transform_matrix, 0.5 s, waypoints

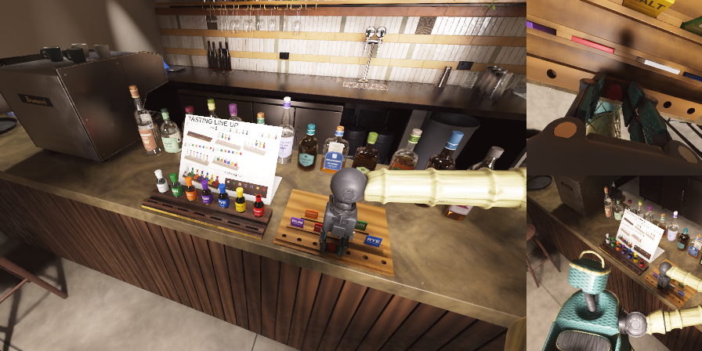R 494 -345 41, 0 -1 -100, -57 -82 1, 41. Base. Head -16 36. Camera 134 -25 618, 78 -22 -59, -27 -96 0
matrix: 0.823 -0.568 -0.004 0.494 -0.568 -0.823 -0.005 -0.345 -0.001 0.007 -1.000 0.041; gripper: 0.041
base: 0.000 0.000 0.000
head: -0.274 0.631

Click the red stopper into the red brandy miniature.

matrix: 0.823 -0.568 -0.008 0.495 -0.568 -0.823 -0.001 -0.345 -0.006 0.005 -1.000 0.041; gripper: 0.012
